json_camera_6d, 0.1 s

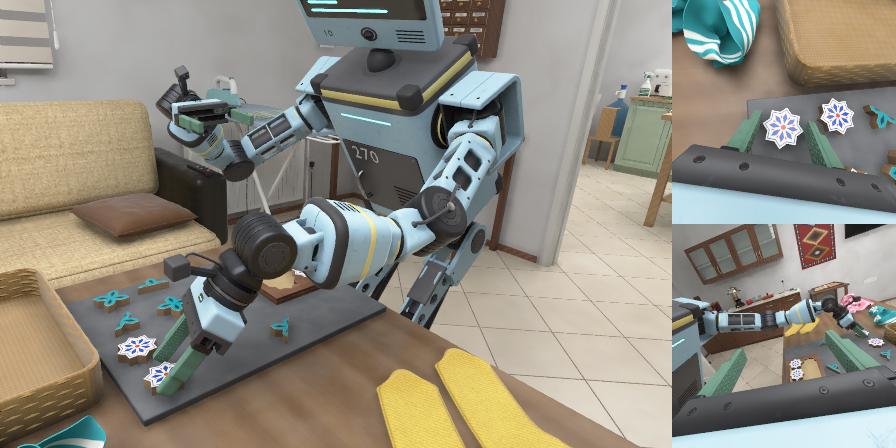R -232 -211 977, 70 35 -63, -71 27 -65, 110. L -223 191 617, -62 78 2, -40 -34 85, 61. Base. Camera 442, 6 -93 -35
{"right": {"position": [-0.232, -0.211, 0.977], "rotation": [0.062, -0.898, -0.436, -0.715, 0.265, -0.647], "gripper": 0.110}, "left": {"position": [-0.223, 0.191, 0.617], "rotation": [-0.676, -0.518, -0.525, -0.399, -0.342, 0.851], "gripper": 0.061}, "base": [0.000, 0.000, 0.000]}

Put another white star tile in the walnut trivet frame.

{"right": {"position": [-0.232, -0.211, 0.977], "rotation": [0.062, -0.898, -0.436, -0.715, 0.265, -0.647], "gripper": 0.110}, "left": {"position": [-0.223, 0.190, 0.616], "rotation": [-0.675, -0.518, -0.525, -0.399, -0.342, 0.851], "gripper": 0.053}, "base": [0.000, 0.000, 0.000]}
